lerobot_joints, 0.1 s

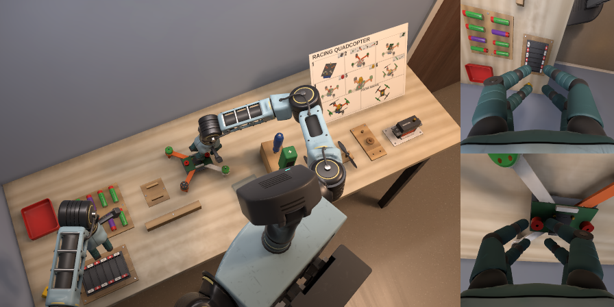R joints 79 47 -101 98 -112 69 163, 509 -210 60, 19 -5 -98, 26 97 0, 24, tips 18 -20 131, 19 20 131, -19 20 131, -19 -20 131. L joints 118 67 -109 115 -77 92 -144, 423 279 270, 0 0 -100, -98 18 0, 16, tips 19 16 131, 19 -16 131, -19 -16 131, -19 16 131. Torso joints 732. Base. Camera -68 323 1477, 31 -36 -88, -72 -69 3
{"right_j1.pos": 78.9, "right_j2.pos": 46.6, "right_j3.pos": -101.2, "right_j4.pos": 98.4, "right_j5.pos": -112.3, "right_j6.pos": 68.6, "right_j7.pos": 163.0, "right_grip.pos": 22, "right_thumb_x.pos": 18.1, "right_thumb_y.pos": -20.3, "right_thumb_z.pos": 130.9, "right_index_x.pos": 18.6, "right_index_y.pos": 20.1, "right_index_z.pos": 131.1, "right_middle_x.pos": -18.6, "right_middle_y.pos": 19.8, "right_middle_z.pos": 131.0, "right_ring_x.pos": -18.6, "right_ring_y.pos": -19.9, "right_ring_z.pos": 130.8, "left_j1.pos": 117.9, "left_j2.pos": 67.0, "left_j3.pos": -108.6, "left_j4.pos": 114.7, "left_j5.pos": -77.4, "left_j6.pos": 92.3, "left_j7.pos": -143.9, "left_grip.pos": 15, "left_thumb_x.pos": 18.6, "left_thumb_y.pos": 16.3, "left_thumb_z.pos": 131.4, "left_index_x.pos": 18.6, "left_index_y.pos": -16.3, "left_index_z.pos": 130.7, "left_middle_x.pos": -18.6, "left_middle_y.pos": -16.0, "left_middle_z.pos": 131.2, "left_ring_x.pos": -18.6, "left_ring_y.pos": 15.5, "left_ring_z.pos": 130.9, "t1.pos": 731.9, "forward.pos": 0.0, "left.pos": 0.0, "turn_left.pos": 0.0}

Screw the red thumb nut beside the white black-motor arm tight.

{"right_j1.pos": 79.8, "right_j2.pos": 47.0, "right_j3.pos": -100.4, "right_j4.pos": 98.6, "right_j5.pos": -110.5, "right_j6.pos": 69.9, "right_j7.pos": 162.1, "right_grip.pos": 22, "right_thumb_x.pos": 18.1, "right_thumb_y.pos": -20.2, "right_thumb_z.pos": 130.9, "right_index_x.pos": 18.6, "right_index_y.pos": 20.0, "right_index_z.pos": 131.4, "right_middle_x.pos": -18.6, "right_middle_y.pos": 19.6, "right_middle_z.pos": 131.0, "right_ring_x.pos": -18.6, "right_ring_y.pos": -20.1, "right_ring_z.pos": 130.7, "left_j1.pos": 117.9, "left_j2.pos": 67.0, "left_j3.pos": -108.6, "left_j4.pos": 114.8, "left_j5.pos": -77.4, "left_j6.pos": 92.3, "left_j7.pos": -143.9, "left_grip.pos": 15, "left_thumb_x.pos": 18.6, "left_thumb_y.pos": 16.2, "left_thumb_z.pos": 131.0, "left_index_x.pos": 18.6, "left_index_y.pos": -16.4, "left_index_z.pos": 130.7, "left_middle_x.pos": -18.6, "left_middle_y.pos": -16.5, "left_middle_z.pos": 131.2, "left_ring_x.pos": -18.6, "left_ring_y.pos": 15.8, "left_ring_z.pos": 131.0, "t1.pos": 731.9, "forward.pos": 0.0, "left.pos": -0.2, "turn_left.pos": 0.0}
